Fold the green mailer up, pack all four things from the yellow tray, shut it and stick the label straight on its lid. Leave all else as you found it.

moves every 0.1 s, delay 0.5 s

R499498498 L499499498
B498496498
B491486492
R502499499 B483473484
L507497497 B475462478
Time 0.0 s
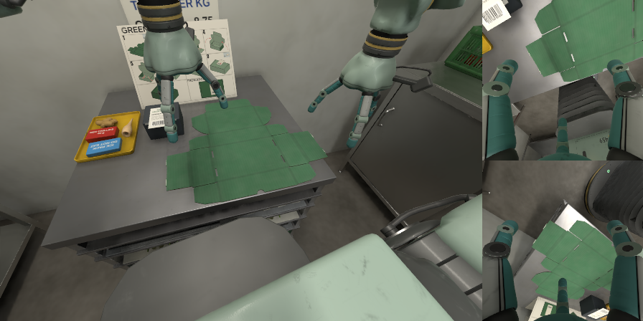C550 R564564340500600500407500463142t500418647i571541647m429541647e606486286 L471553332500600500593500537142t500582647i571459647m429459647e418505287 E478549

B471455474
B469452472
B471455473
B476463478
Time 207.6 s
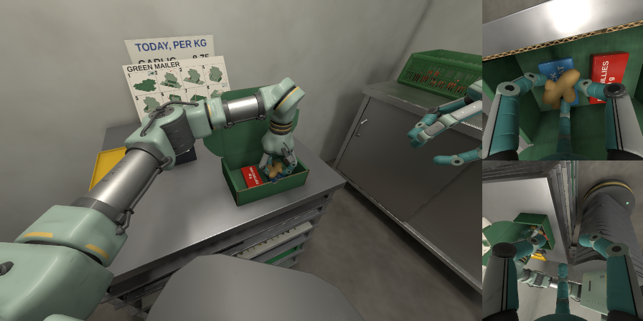C542 R592551320451587510480500402060t500462647i533519647m467519647e634517247 L527601355500600500422500437043t500527645i532483646m477492645e460551332 E511541

L497499499
L498499499
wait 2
Lt500499499i487505496m508501497
Lt500504501i493502499m500496500
Lt500511502i501498500m491491501
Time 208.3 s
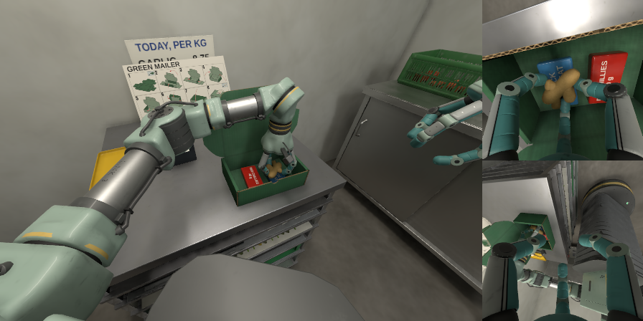C542 R592551320451587510480500402060t500462647i533519647m467519647e634517247 L526601355500600500422500437043t500527645i532483646m477492645e460551332 E511541

Lt500514502i504496500m487489501
Lt500512501i505496500m487488501
Lm492492501
Lt500501500i502499500m498496500
Lm501499500
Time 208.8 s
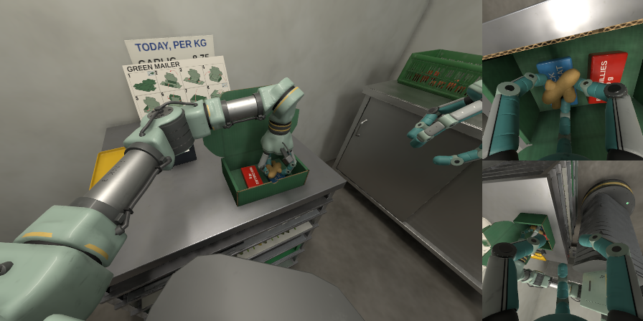C542 R592551320451587510480500402060t500462647i533519647m467519647e634517247 L526601355500600500422500437044t500528644i532483646m476492645e460551332 E511541

Lm501501500
hold
hold
hold
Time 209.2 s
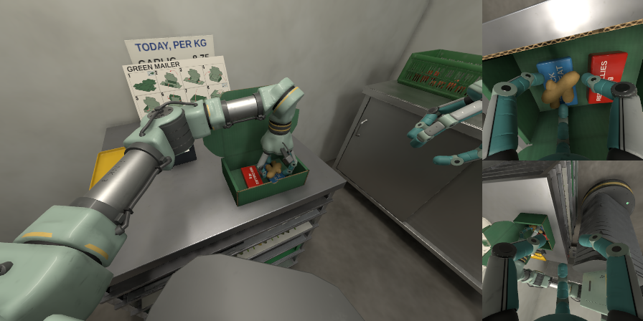C542 R592551320451587510480500402060t500462647i533519647m467519647e634517247 L526601355500600500422500437068t500542646i536479647m463480646e460551332 E511541

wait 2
L499491499
L499474499
L497459493
L493452480
L485457466500502500500
L475469453500506500500
L463480449499515499500
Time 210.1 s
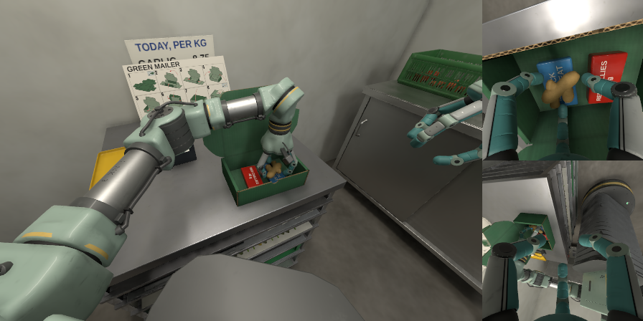C542 R592551320451587510480500402060t500462647i533519647m467519647e634517247 L526600355500600500422500437068t500542646i536479647m464479647e460550332 E511541

L450489453498528499500
L440493459498539498500
L434495464498546497500
L432495467499549496500
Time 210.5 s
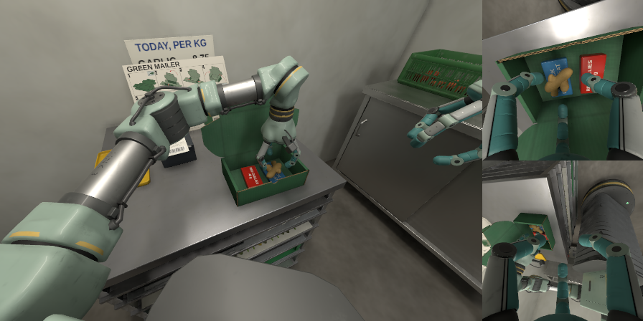C542 R592551320451587510480500402060t500462647i533519647m467519647e634517247 L525588350500600500422500437068t500542646i536479647m464479647e457542332 E511541

L431495468499550496500
L430496469500550496500
L430496472501551496500
L429497479502551495500
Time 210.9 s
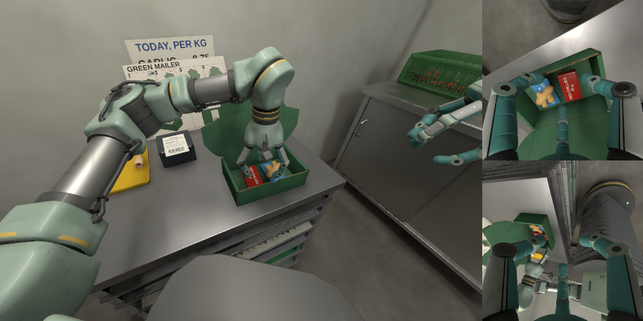C542 R592551320451587510480500402060t500462647i533519647m467519647e634517247 L511583335501600499409501458068t500542646i537479647m464479647e442540332 E511541

L428497490503552495500
L427498501504551495500
L428498512505551495500
L429498519506550495500
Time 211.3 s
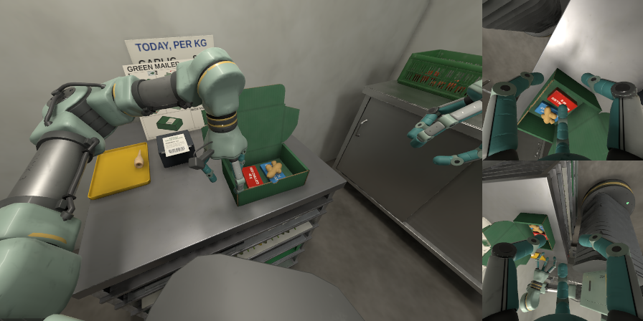C542 R592551320451587510480500402060t500462647i533519647m467519647e634517247 L490581325505600497401505512068t500542646i537479647m464479647e419539328 E511541

L430499524507550495500
L430499526508550496500
L430499526509550497500
L432500529510550497500
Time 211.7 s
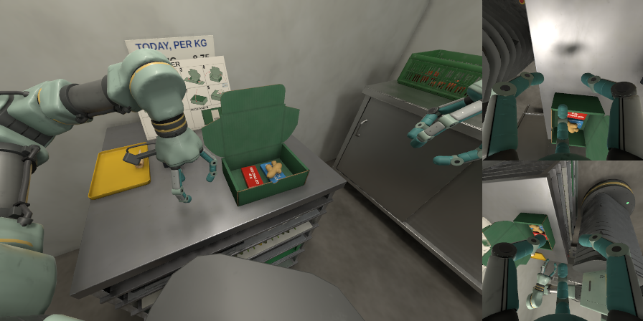C542 R593551320451587510480500402060t500462647i533519647m467519647e634517247 L468581321509600496423509563068t500542646i537479647m464479647e395539315 E511541

L436501534510551498500
L442503542511551499500
L450505550512551499500
L457506557512550500500
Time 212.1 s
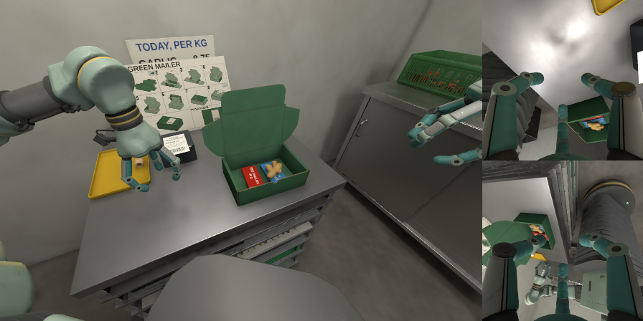C542 R593550320451587510480500402060t500462647i533519647m467519647e634517247 L445581328513599497468507594068t500542646i537479647m464479647e377540299 E511541

L462507561512550501500
L465507563513549502500
L467508563513549503500
L472507554512542503500
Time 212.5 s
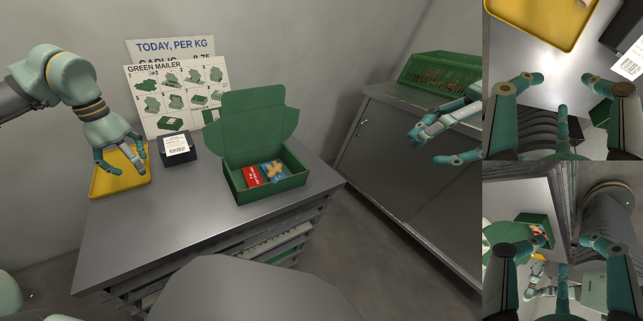C542 R593550320451587510480500402060t500462647i533519647m467519647e635517248 L425581340516599500522497597068t500542646i537479647m464479647e371541289 E511541

L482504535508528503500
L492501517
L498499505502506501500
hold
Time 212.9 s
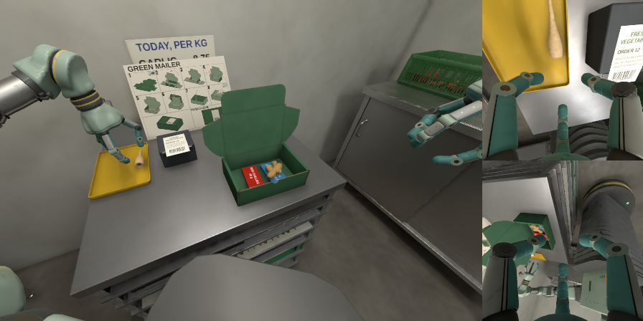C542 R593551320451587510480500402060t500462647i533519647m467519647e635517247 L412584359517598503569486571068t500542646i537479647m464479647e374540294 E511541

hold
hold
L504518495t500499500i498501500m502501500
L507536491t500497499i495502499m505502499
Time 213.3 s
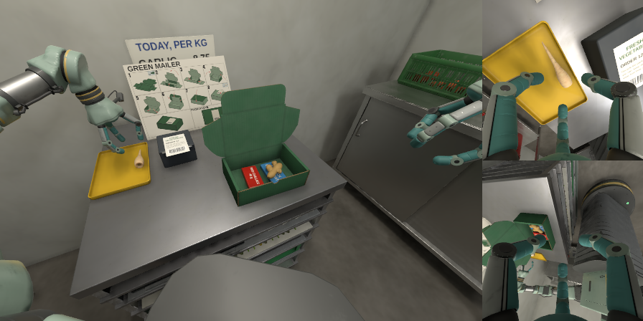C542 R593551320451587510480500402060t500462647i533519647m467519647e635517247 L404586372516598506590483540068t500542646i537479647m464479647e379539300 E511541

L506543490t500500501i499500500m501500500
L504537493t500496499i495503499m505503499
L502530496t500500501i501499501m499499501
L501525498
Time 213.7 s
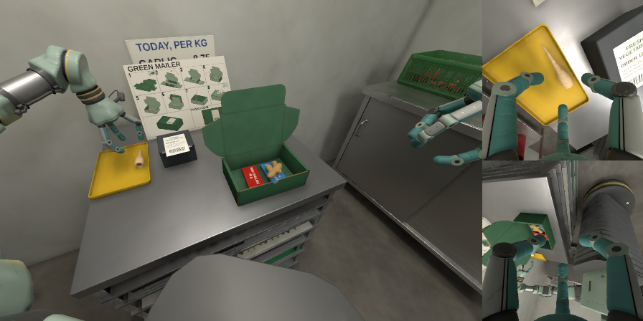C542 R593550320451587510480500402060t500462647i533519647m467519647e635517247 L404586373516598507591483538068t500542646i537479647m464479647e380539301 E511541

L501517499
L500509499t500501500
hold
hold
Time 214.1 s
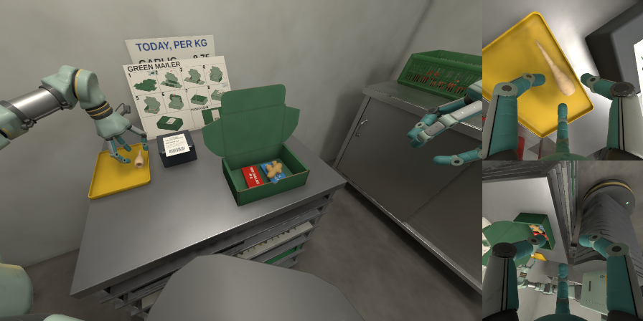C542 R593550320451587510480500402060t500462647i533519647m467519647e635517247 L406597371516599506591483538062t500540647i534480646m466481646e377544299 E511541

hold
hold
hold
L501499499
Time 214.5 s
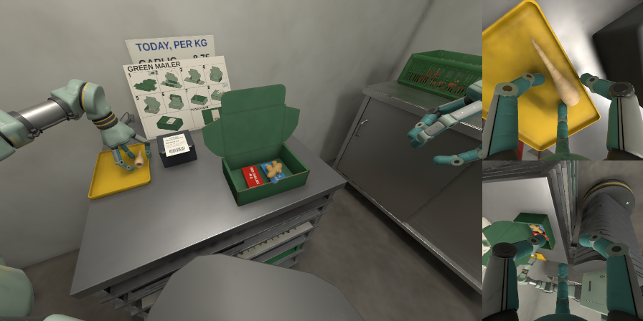C542 R593550320451587510480500402060t500462647i533519647m467519647e635517247 L406604371516598506591483538064t500540647i534480647m466480647e377547299 E511541

L502499499
hold
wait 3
Lt500495500i495503500m505503500
hold
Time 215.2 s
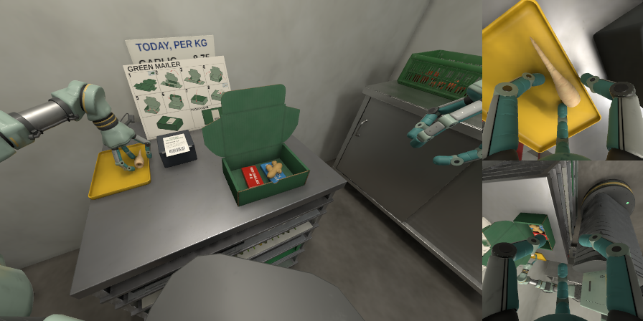C542 R593550320451587510480500402060t500462647i533519647m467519647e635517247 L406605371516598507591483538064t500541647i534480647m466480647e377547299 E511541

Lt500495500i495503500m505503500
Lt500494500i495503500m505503500
Lt500494500i495503500m505503500
Lt500494500i495503500m505503500
Lt500494500i495503500m505503500
Lt500494500i495503500m505503500
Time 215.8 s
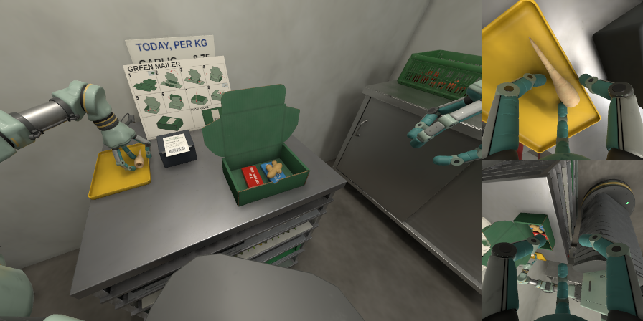C542 R593550320451587510480500402060t500462647i533519647m467519647e635517247 L406605371516598507591483538057t500537647i531481647m469482647e377547299 E511541

Lt500494500i495503500m505503500
Lt500499500i495503500m505503500
Lt500500499i495503499m501501499
Li495503499
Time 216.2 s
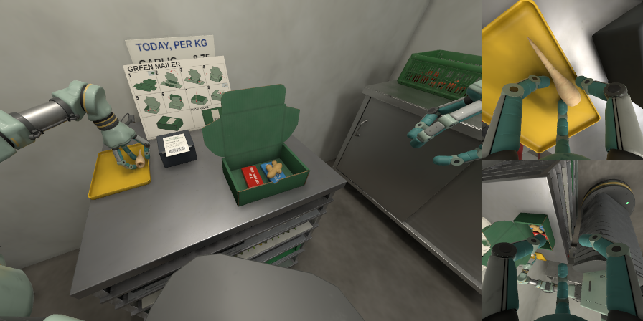C542 R593550320451587510480500402060t500462647i533519647m467519647e635517247 L406605371516598507591483538044t500531647i526485647m474485647e377547299 E511541

Li495503499
Li496503500
Li497502500
Lt500498499i499501499m502501499
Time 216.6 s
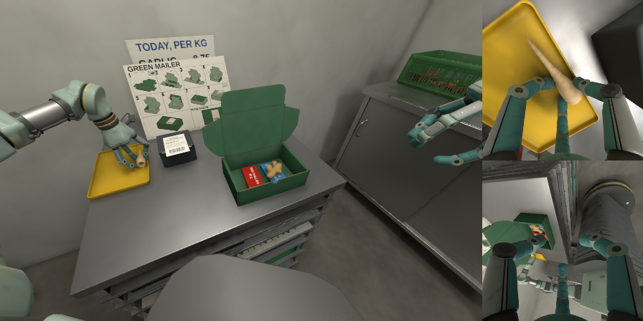C542 R593550320451587510480500402060t500462647i533519647m467519647e634517247 L407604371516598507591482538034t500527648i520488647m479487647e377547299 E511541

Lt500494498i495503497m506504498
Lt500490497i491506495m511507496
Lt500489496i490506494m511507495
Lt500491497i494506497m506505497
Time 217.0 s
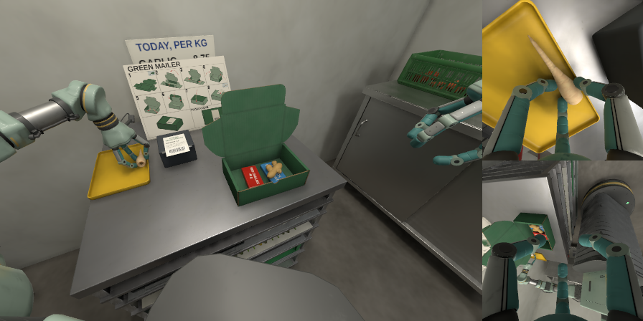C542 R593550320451587510480500402060t500462647i533519647m467519647e635517247 L406605371516598507591482538031t500528647i515491646m479487646e377547299 E511541

Li498505498m500503499
Li500505500m499504500
Li500506499
hold
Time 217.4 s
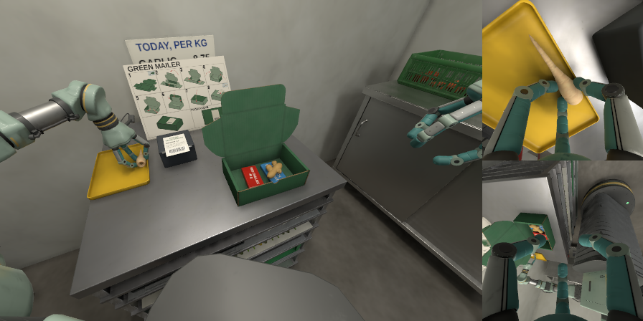C542 R593550320451587510480500402060t500462647i533519647m467519647e635517247 L406605371516598507591482538025t500527646i512492645m483489645e377547299 E511541

hold
hold
Li500507498m500505499
hold
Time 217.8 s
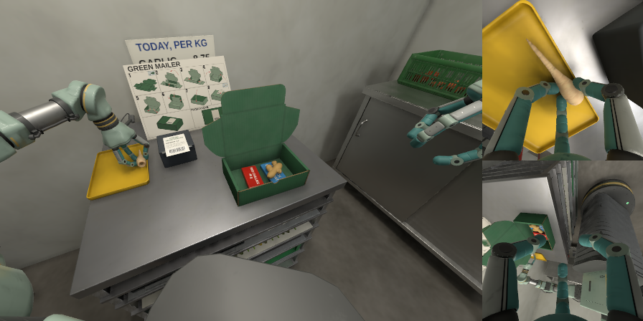C542 R593550320451587510480500402060t500462647i533519647m467519647e635517247 L406605371516598507591483538022t500527646i510492644m485489645e377547299 E511541

hold
Li501507499m499505499
hold
hold
L500495498
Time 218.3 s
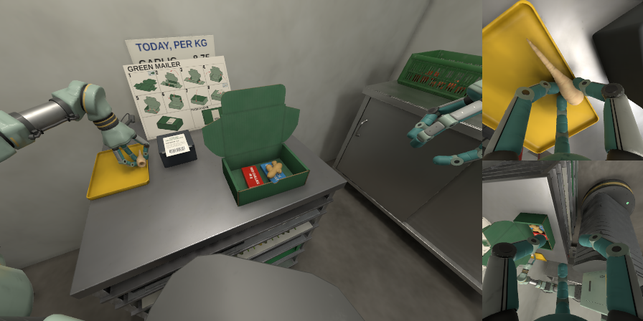C542 R593550320451587510480500402060t500462647i533519647m467519647e635517247 L406605371516598507591483538022t500527646i510492645m485490645e377547299 E511541

L500488498m498505500
L500478499
L500466499
L501458499
L501453499
L501459498
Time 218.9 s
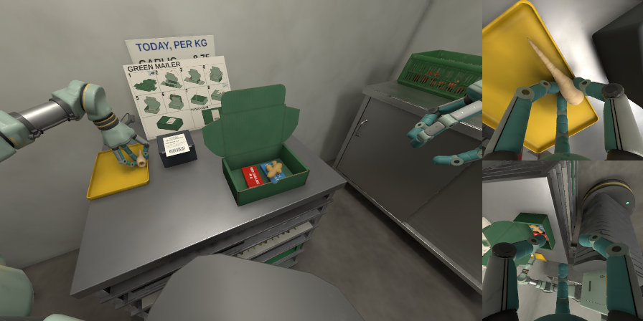C542 R593550320451587510480500402060t500462647i533519647m467519647e635517247 L406604371516598507591483538023t500527646i511492645m485490645e377547299 E511541

L500472499
hold
L500495499
Lt500490496i501506499
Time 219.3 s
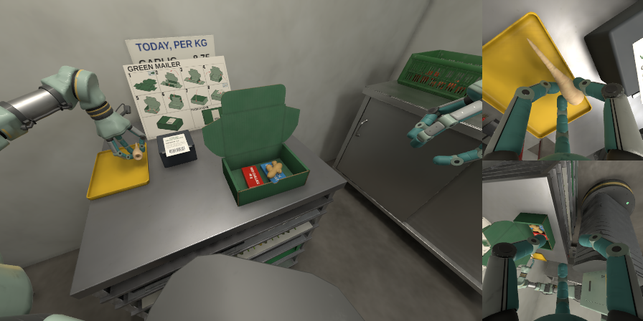C542 R593550320451587510480500402060t500462647i533519647m467519647e635517247 L406594371516598507591483538023t500527646i510492645m485490645e377544299 E511541

hold
L502498495500498500500
L510495479500490500500
L519492460500480500500
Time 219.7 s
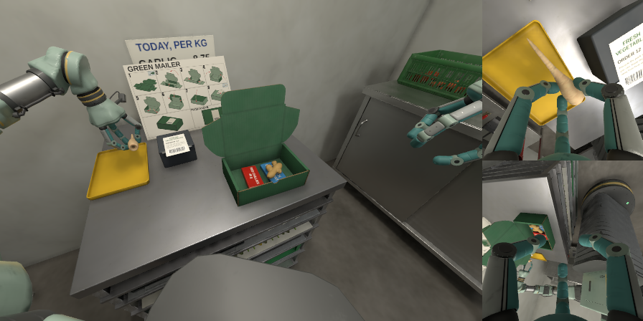C542 R593550320451587510480500402060t500462647i533519647m467519647e634517247 L406586371516598507591483538023t500527646i510492645m485490645e378540300 E511541

L526490445500472500500
L530489437500468500500
L533489437500466500500
L537490439500465500500t500489496i499508498m499506499e489501482
L543492444500465500500t500488495i498509497m501507498e497496494
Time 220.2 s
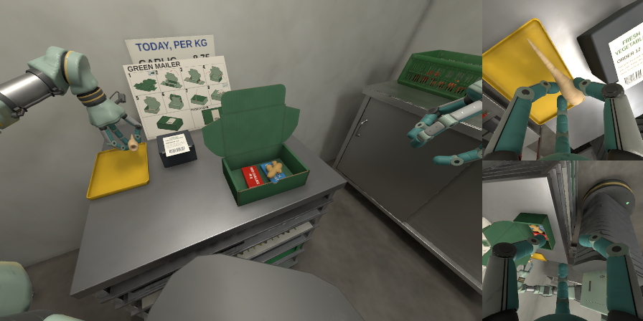C542 R593551320451587510480500402060t500462647i533519647m467519647e635517247 L407586369516598507590483540023t500527646i510492645m485490645e377540298 E511541

L550494450500465499500t500487495m501508498e505493507
L557497458499465499500t500488496e516490524
L562499464499465499500m500507498e527488538
L565500469499466499500e537486548
